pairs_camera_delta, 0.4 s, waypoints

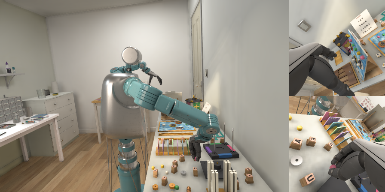R 251 297 820, 9 99 15, -22 -13 97, 10, tips 15 33 124, 21 58 126, 4 57 126. L 103 -113 1649, 8 98 17, -100 9 -2, 96, tips 15 12 123, 21 -106 124, 4 -106 125. Base. Camera 507, -8 -98 -17

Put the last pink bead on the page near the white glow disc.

R: position x=+24 y=-79 z=+132 rotation rx=+1.5 ry=+15.0 rz=+2.8 grip=-10 thumb thumb_x=+0 thumb_y=+4 thumb_z=-1 index index_x=+0 index_y=-3 index_z=-1 middle middle_x=+0 middle_y=-1 middle_z=-1 | L: position x=+0 y=+0 z=+0
